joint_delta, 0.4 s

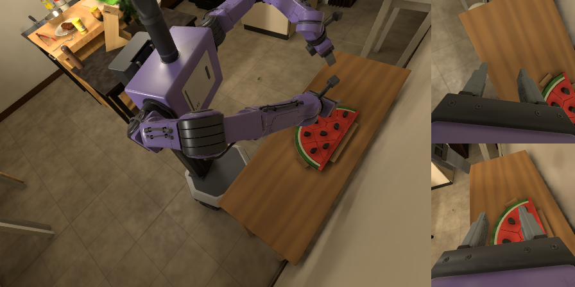R joints 123 10 46 94 25 -9 101, 553 121 141, 30 77 -56, 93 -37 0, 57. L joints 110 71 73 120 34 105 54, 515 346 134, 40 31 -87, 62 -78 1, 56. Torso joints 719. Base. Camera 508 -454 773, -37 39 -84, 90 39 -21

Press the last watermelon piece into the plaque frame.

done
